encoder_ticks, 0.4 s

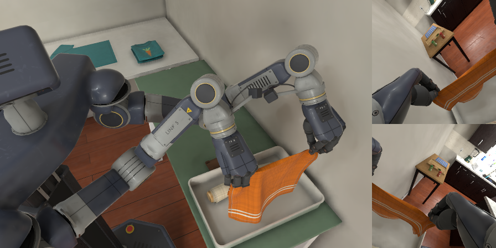R joints -67 79 29 65 -83 -115 62, 473 83 1137, 11 7 -99, 58 -82 0, 0, tips 14 45 123, 22 51 126, 3 49 126, -13 47 122, -28 49 109. L joints 17 81 -17 54 48 -102 -44, 647 203 1138, 11 9 -99, -57 82 1, 0, tips 14 -47 122, 22 -52 126, 5 -51 128, -13 -47 122, -28 -49 110. Torso joints 575. Base. Camera 439 -267 1681, -19 66 -72, 97 22 -6
1283,2948,2381,2789,1107,737,2754,0,14,45,123,22,51,126,3,49,126,-13,47,122,-28,49,109,2240,2974,1852,2662,2594,889,1550,0,14,-47,122,22,-52,126,5,-51,128,-13,-47,122,-28,-49,110,575,0,0,2048

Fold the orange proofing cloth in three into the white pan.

1248,2907,2457,2844,1072,797,2752,0,21,83,98,18,24,112,5,35,118,-13,48,122,-28,50,109,2252,2932,1800,2682,2624,940,1561,0,21,-83,99,18,-25,112,5,-35,118,-13,-47,122,-28,-49,110,575,0,0,2048
